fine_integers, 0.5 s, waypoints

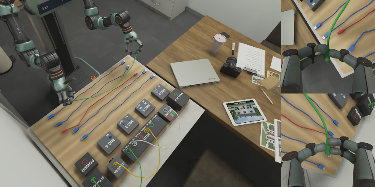R 626 -331 156, 55 -17 -82, 52 -70 49, 4, tips 0 -12 129, 12 8 129, -12 10 130. L 623 183 146, 53 -1 -85, -57 -74 -35, 4, tips 0 10 129, 12 -9 130, -12 -12 130. Base. Camera 1150 -484 1006, -30 45 -84, 75 66 8
62592,-33076,15626,25048,9641,6752,381,0,-1201,12862,1152,794,12932,-1152,985,13014,62265,18290,14608,-26598,10261,-7679,385,0,1021,12938,1152,-947,12985,-1152,-1201,13041,0,0,0

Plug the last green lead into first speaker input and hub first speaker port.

73825,-27390,21043,26255,2602,13504,0,0,-40,12135,1151,-46,12428,-1152,-46,12454,73785,18308,20925,-27264,2880,-14206,0,0,-139,12173,1151,-114,12518,-1152,-111,12486,6,-3,0
